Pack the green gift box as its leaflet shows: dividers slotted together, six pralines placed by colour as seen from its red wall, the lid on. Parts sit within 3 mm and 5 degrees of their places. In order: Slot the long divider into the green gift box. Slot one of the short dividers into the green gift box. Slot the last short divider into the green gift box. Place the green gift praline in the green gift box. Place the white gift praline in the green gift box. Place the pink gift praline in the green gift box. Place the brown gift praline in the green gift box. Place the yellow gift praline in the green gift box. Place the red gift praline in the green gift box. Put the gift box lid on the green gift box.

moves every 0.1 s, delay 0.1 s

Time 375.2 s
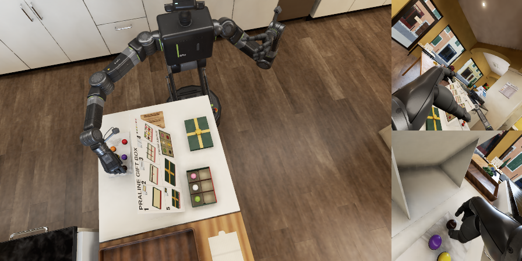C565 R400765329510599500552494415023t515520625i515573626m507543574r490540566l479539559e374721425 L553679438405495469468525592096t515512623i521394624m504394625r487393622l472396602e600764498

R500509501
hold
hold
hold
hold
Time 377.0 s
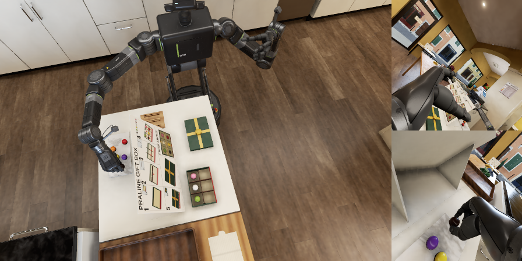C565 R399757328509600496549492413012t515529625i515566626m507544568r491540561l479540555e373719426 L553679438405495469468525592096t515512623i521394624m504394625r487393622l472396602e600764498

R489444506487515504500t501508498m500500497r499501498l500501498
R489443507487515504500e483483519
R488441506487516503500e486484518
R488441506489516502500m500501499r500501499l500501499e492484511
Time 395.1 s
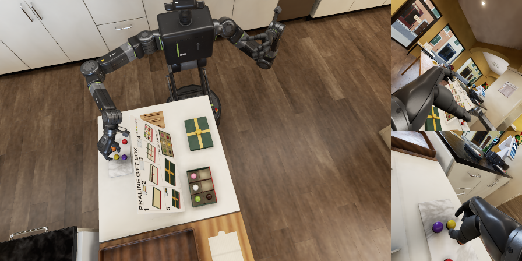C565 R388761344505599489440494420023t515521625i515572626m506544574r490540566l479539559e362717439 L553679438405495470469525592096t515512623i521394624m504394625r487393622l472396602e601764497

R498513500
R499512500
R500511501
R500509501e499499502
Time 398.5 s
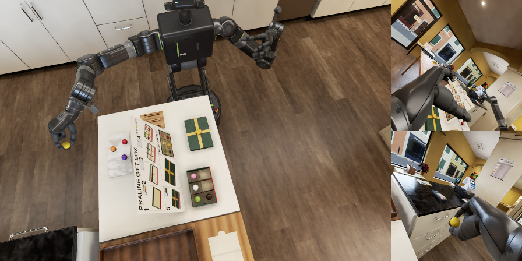C565 R370692331482584449438450439013t515527625i515564626m506545564r490542558l478541552e367701436 L553679438405495470469525592096t515512623i521394624m504394625r487393622l472396602e600764498

R503496502
hold
hold
B500501500
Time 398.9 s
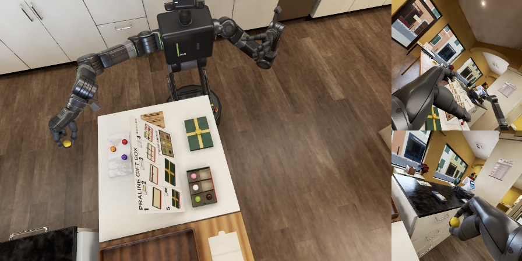C565 R371690331482584449438450439013t515527625i515564626m506545564r490542558l478541552e368700435 L553679438405495470469525592096t515512623i521394624m504394625r487393622l472396602e600764498

B500508499
B500522497
B499538495
B499550493
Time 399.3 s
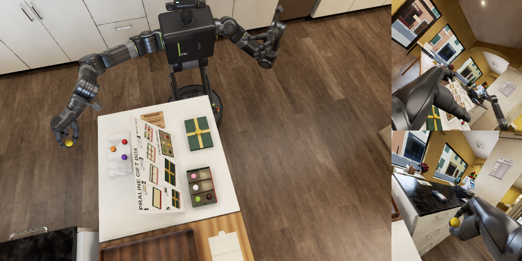C565 R373692332482584449437451440013t515527625i515564626m506545564r490542558l478541552e371700437 L556679439405495470470525592096t515512623i521394624m504394625r487393622l472396602e604764498

B499558492
B500558492
B500554493
B500543494
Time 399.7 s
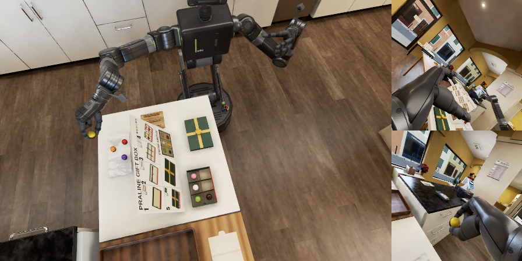C565 R395690341480584449437450441013t515527625i515564626m506545564r490542558l478541552e391699444 L580679443404494472472525593096t515512623i521394624m504394625r487393622l472396602e625764501

R495501500500500499500 B499530496
B500514498
B506507508
B518511523
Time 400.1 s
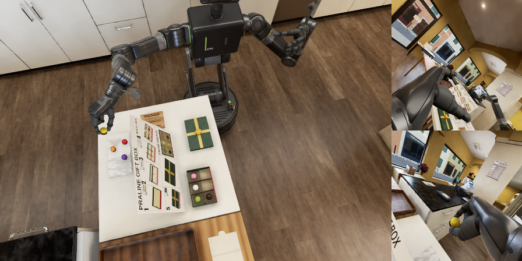C565 R404689344480584449436450442013t515527625i515564626m506545564r490542558l478541552e403700448 L590679445404494473473525593096t515512623i521394624m504394625r487393622l472396602e639764502

B530521541
B540529554
B545534562
B546534563
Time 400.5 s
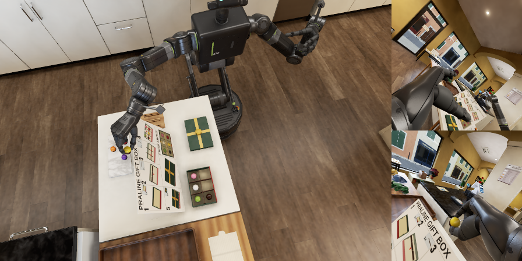C565 R438690320488584448444450434013t515527625i515564626m506545564r490542558l478541552e421700428 L609679443408495461461525589096t515512623i521394624m504394625r487393622l472396602e649764505

B543531558
B535525548
B523517532
B510508515
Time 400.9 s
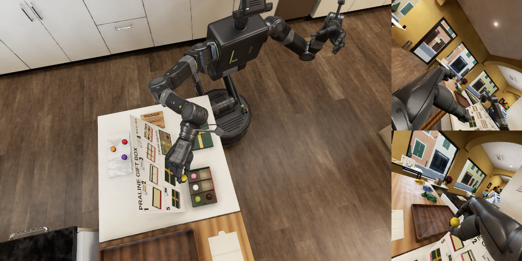C565 R487690296495584447455450426013t515527625i515564626m506545564r490542558l478541552e454700399 L637680444415494448448525582096t515512623i521394624m504394625r487393622l472396602e667764513

hold
hold
hold
hold
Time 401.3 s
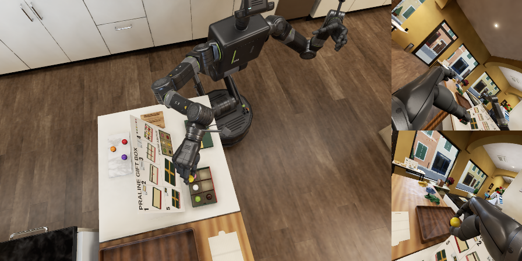C565 R488690296496584446455450426013t515527625i515564626m506545564r490542558l478541552e459700396 L637679446416495447447525581096t515512623i521394624m504394625r487393622l472396602e669764515

hold
hold
hold
hold
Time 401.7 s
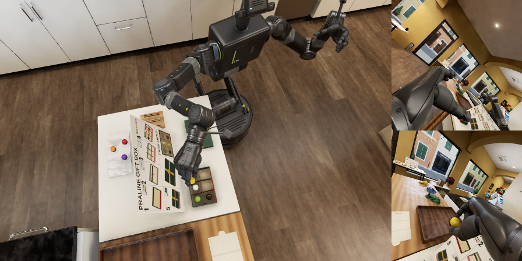C565 R490690295496584446456450425013t515527625i515564626m506545564r490542558l478541552e460700395 L639679445416494447447525581096t515512623i521394624m504394625r487393622l472396602e669764514

hold
R500499501
hold
R503504503500501499500
R507513505500502498500
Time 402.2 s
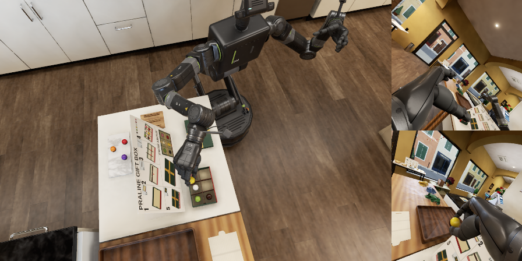C565 R490690295496584446455450425013t515527625i515564626m506545564r490542558l478541552e460700395 L638679445416495447447525581096t515512623i521394624m504394625r487393622l472396602e669764514

R511529507500504497500
R512545508500505496500
R512556510501505496500
R512559511503504496500e492516503
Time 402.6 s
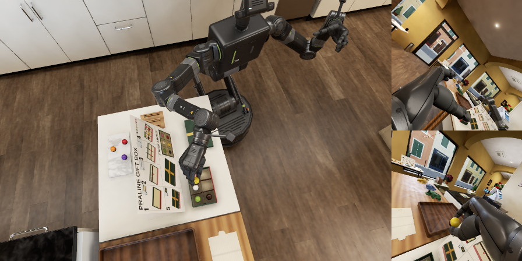C565 R494703297497584446450452428013t515527625i515564626m506545564r490542558l478541552e458704395 L638679445416495447447525581096t515512623i521394624m504394625r487393622l472396602e669764514

R513559512506503496500
R513558511509502496500
R513560511512502496500
R512558510515502496500
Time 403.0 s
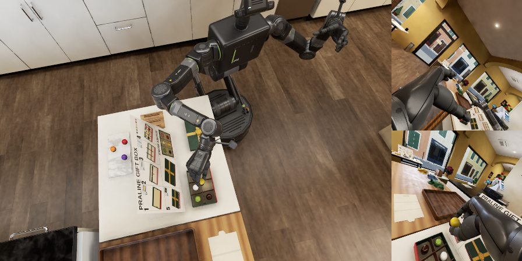C565 R498726301499589454445461426013t515527625i515564626m506545564r490542558l478541552e456710396 L638679445416495447447525581096t515512623i521394624m504394625r487393622l472396602e668764515

R512559510518502496500e509508493
R511558508520502496500
R509553507520502496500
R507543505517501497500
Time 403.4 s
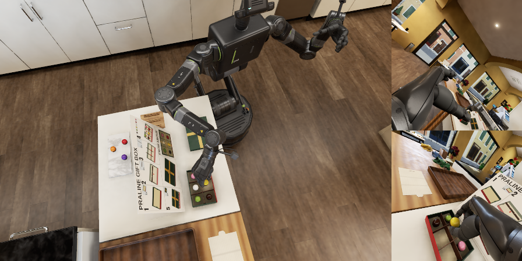C565 R503749305503597475441482421013t515527625i515564626m506545564r490542558l478541552e459714393 L638679445416495447447525581096t515512623i521394624m504394625r487393622l472396602e669764514

R504528503511501498500
R502514502
R500503501502500500500
hold
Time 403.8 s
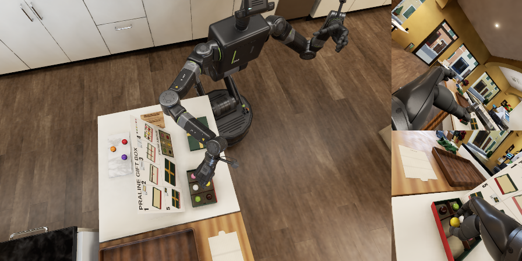C565 R505760307505599488440494421013t515527625i515564626m506545564r490542558l478541552e463717391 L638679445416495447447525581096t515512623i521394624m504394625r487393622l472396602e669764514

R500498501500500500500
R500499501
R500507501
R500515500
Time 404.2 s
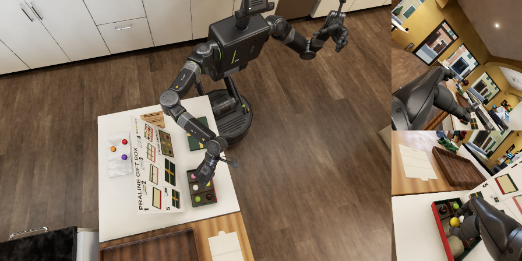C565 R505760307505599489440494420013t515527625i515564626m506545564r490542558l478541552e463717391 L638679445416495447447525581096t515512623i521394624m504394625r487393622l472396602e669764514

R500520500
R500518500
R500514501
R500511501
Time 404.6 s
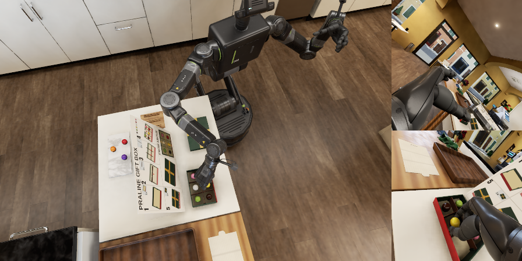C565 R505767306505599489440494420013t515527625i515564626m506545564r490542558l478541552e464719391 L638679445416495447447525581096t515512623i521394624m504394625r487393622l472396602e669764514

R500505501500500500500
hold
R500499501
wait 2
R500498501t501505499i501495499
Rt499500500i500499500e500496500
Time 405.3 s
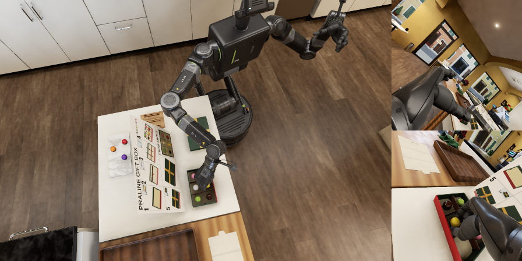C565 R505770306505599489440494420013t515528625i515565626m506545564r490542558l478541552e464720391 L638679445416495447447525581096t515512623i521394624m504394625r487393622l472396602e669764514

R500497501t500499500i500501500
R500496501t500498500i500501500
R500496502t501498500i500502500
R500496501t501497500i500502500
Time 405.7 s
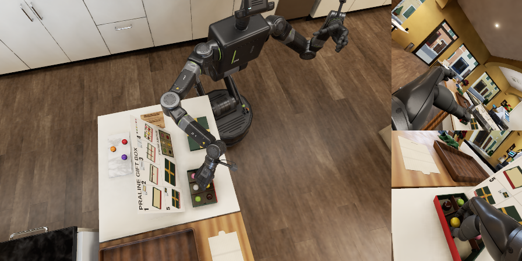C565 R505769306505599489440494420015t514526625i515567626m506545564r490542558l478541552e464719391 L638679445416495447447525581096t515512623i521394624m504394625r487393622l472396602e669764514

R500495501t501495499i500505499m500500502r500500502l500499502
R500493501i500503499m500497504l500498503
R500487501t500499499m500498505r500499506l500499502
R500481501500499500500m500500506l501498503
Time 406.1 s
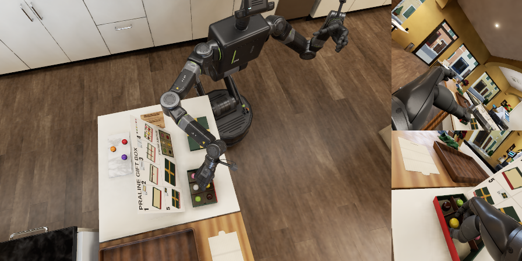C565 R505768306505599489440494420021t515522624i515571626m506544566r490541559l478540554e464719391 L638679445416495447447525581096t515512623i521394624m504394625r487393622l472396602e669764514

R501471501497497501500t500502500i500499500m500501506r500499505l501498503
R503464502494493502500m500501504r500500502l501499503
R507457502490489503500r500500502
R509454502488486504500m500500501
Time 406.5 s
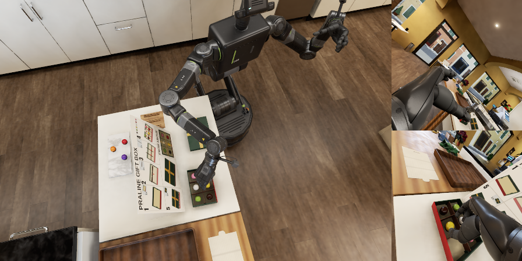C565 R505759306504599486443491418019t515523624i515570625m507544573r490540565l479538558e462716392 L638679445416495447447525581096t515512623i521394624m504394625r487393622l472396602e669764514

R512452501487484504500l500501501e488488508
R512451501487484504500
R513449501488484505500l500500501
R513447502488483506500
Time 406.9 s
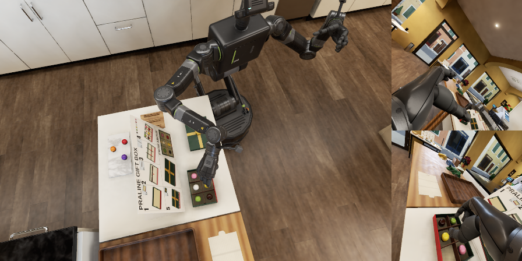C565 R509741306504596471461475412019t515523624i515570625m507543574r490540566l479539559e458712394 L638679445416495447447525581096t515512623i521394624m504394625r487393622l472396602e669764514

R514446502489483506500
R515444502490482507500
R517441501492481507500e502483500
R518440502494481508500
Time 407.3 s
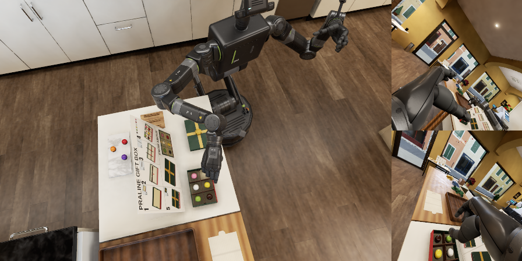C565 R514721306504591458484459410019t515523624i515570625m507543574r490540566l478539559e456709396 L638679445416495447447525581096t515512623i521394624m504394625r487393622l472396602e669764514

R518440503497481507500
R518441505498481507500
R515450508499483507500
R513461511499487506500
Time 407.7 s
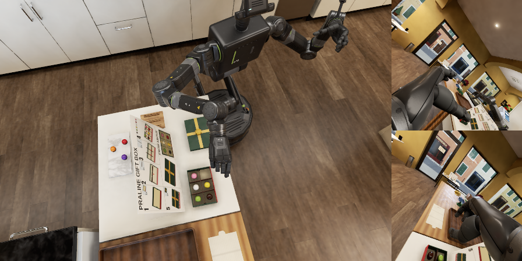C565 R522699306506589455511454412019t515523624i515570625m507543574r490540566l478539559e460702394 L638679445416495447447525581096t515512623i521394624m504394625r487393622l472396602e670764514

R508477509499492503500
hold
hold
hold
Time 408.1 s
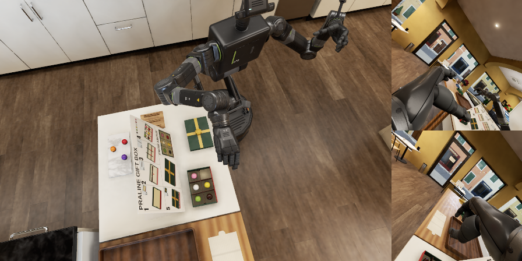C565 R525688309507589454524454414019t515523624i515570625m507543574r490540566l478539559e463698394 L638679445416494447447525581096t515512623i521394624m504394625r487393622l472396602e669764514

hold
hold
B499500499
B492496492
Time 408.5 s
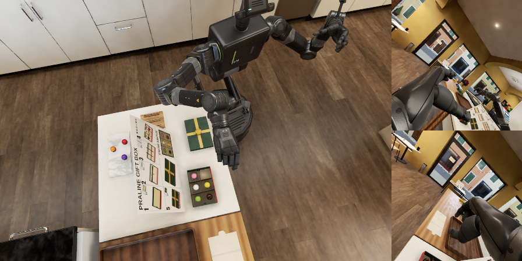C565 R525688309507589454524454414019t515523624i515570625m507543574r490540566l478539559e463698394 L638679445416495447447525581096t515512623i521394624m504394625r487393622l472396602e669764514

B479490479
B465485465
B453480454
B448478449
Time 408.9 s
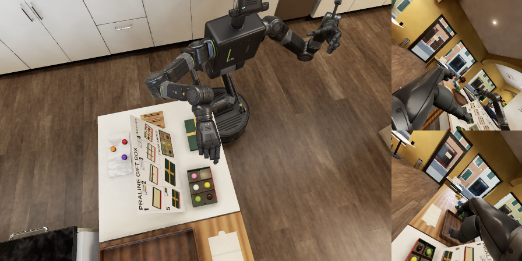C565 R504689318504589454518454413019t515523624i515570625m507543574r490540566l478539559e450698404 L627680445412494453453525585096t515512623i521394624m504394625r487393622l472396602e664764513

B448478449
B455481455
B467486466
B481492480
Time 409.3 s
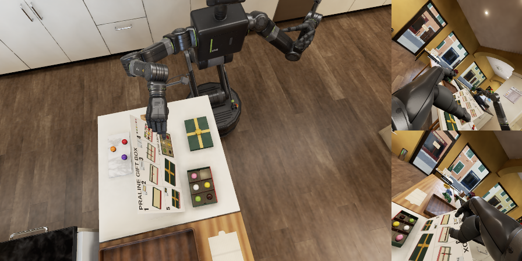C565 R461688341498589454506454412019t515523624i515570625m507543574r490540566l478539559e421698433 L600679451406495465465525590096t515512623i521394624m504394625r487393622l472396602e647764511

B494494493
B500487499
B502473499
B501459497
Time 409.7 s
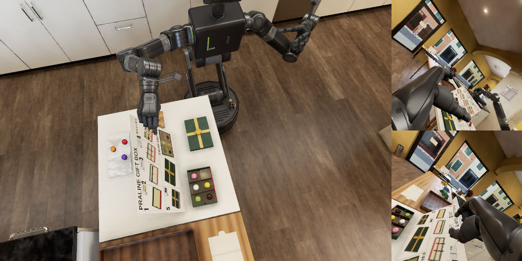C565 R455688343496589454504454411019t515523624i515570625m507543574r490540566l478539559e413698440 L597680450406494467467524591096t515512623i521394624m504394625r487393622l472396602e642764510

B501449496
B501444496
R502498502500500500500 B501441496
B500445496
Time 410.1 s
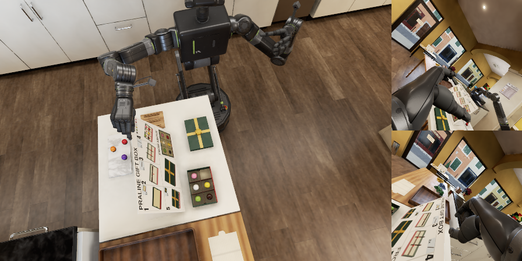C565 R429689339496589454502454411019t515523624i515570625m507543574r490540566l478539559e393698437 L572679443405495469468525591096t515512623i521394624m504394625r487393622l472396602e623764504

B500451496
B501463497
B501476498
B500490499
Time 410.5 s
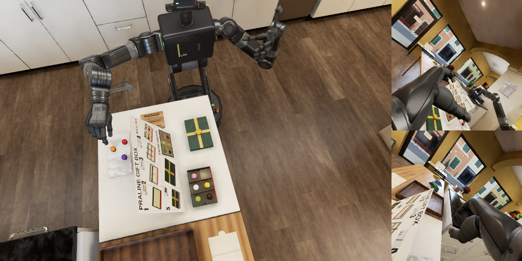C565 R409689335496589454501454411019t515523624i515570625m507543574r490540566l478539559e373698433 L553679438405495469469525592096t515512623i521394624m504394625r487393622l472396602e603764498

hold
hold
hold
hold
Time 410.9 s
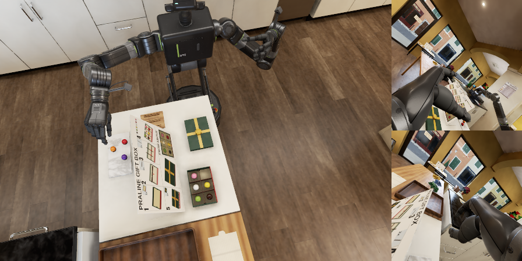C565 R410688335495589454502454411019t515523624i515570625m507543574r490540566l478539559e370698432 L554679438405494470469525592096t515512623i521394624m504394625r487393622l472396602e600764497

hold
hold
hold
R501499503500499501500t500499500i500501500
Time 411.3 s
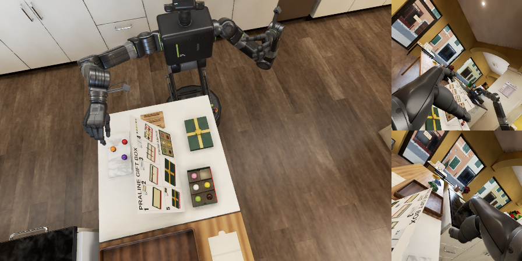C565 R409689335496589454501454411019t515523624i515570625m507543574r490540566l478539559e370698432 L553679438405495470469525592096t515512623i521394624m504394625r487393622l472396602e601764497

R500506508498496503500t500497500i500503500
R498515514497491506500
R496531518497486509500
R494542521498483511500
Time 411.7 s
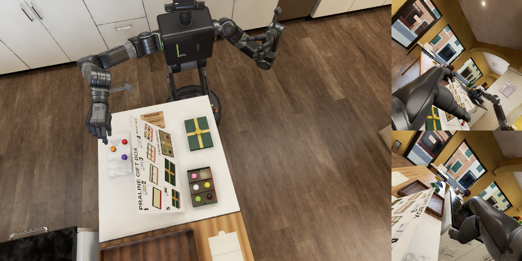C565 R409692337494587452510452413023t515521624i515573625m507544574r490540566l478539559e367700435 L553679438405495470469525592096t515512623i521394624m504394625r487393622l472396602e601764497

R491551521500483512500
R490554522502482511500
R489555522506482510500
R488555523509482508500
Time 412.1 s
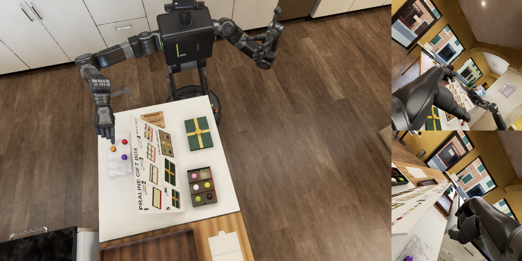C565 R405712345492586450537456418023t515520624i515573625m507544574r490540566l478539559e357709445 L553679438405495470469525592096t515512623i521394624m504394625r487393622l472396602e601764497

R488552522512483506500
R488550521514484504500
R490546520516485502500
R490543518517485500500
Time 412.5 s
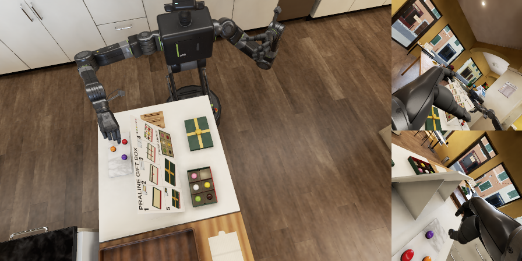C565 R401732354495593463557472423023t515520624i515573625m507544574r490540566l478539559e352714454 L553679438405495470469525592096t515512623i521394624m504394625r487393622l472396602e601764497

R491541517517485498500
R491539516517486497500
R492539515517486496500e502502494
R492537514517486495500e504501491
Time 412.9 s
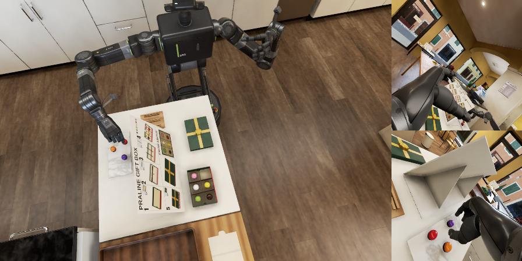C565 R397748361502599484571487431023t515520624i515573625m507544574r490540566l478539559e351716455 L553679438405495470469525592096t515512623i521394624m504394625r487393622l472396602e601764497

R493532511514488495500
R495525508511491495500
R498515505506494497500
hold
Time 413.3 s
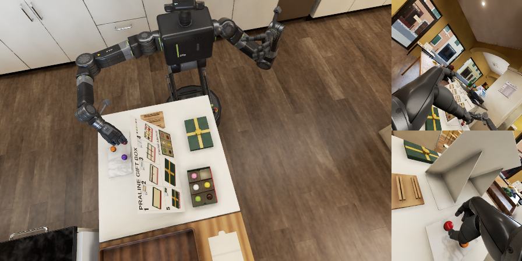C565 R395761365510600502580494440023t515520624i515573625m507544574r490540566l478539559e353717452 L553679438405495470469525592096t515512623i521394624m504394625r487393622l472396602e601764497

R501500501
R501499501
hold
R501503500
